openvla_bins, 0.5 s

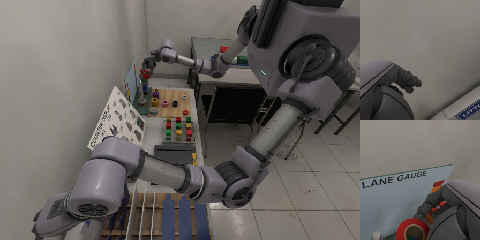R -213 -304 1156, -31 84 45, -65 -53 55, 29, tips 14 14 125, 23 72 126, 5 45 63, -12 43 56, -28 39 51. L -251 238 435, -7 72 69, 100 4 6, 96, tips 15 12 123, 26 -105 124, 5 -106 125, -16 -106 122, -40 -102 103. Base. Camera 1633, 7 -73 -68

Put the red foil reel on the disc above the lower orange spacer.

104 141 103 128 128 128 36 128 128 128 128 128 128 128 128 128 128 128 128 128 128 128 128 128 128 128 128 128 255 128 128 128 128 128 128 128 128 128 128 128 128 128 128 128 128 128 128
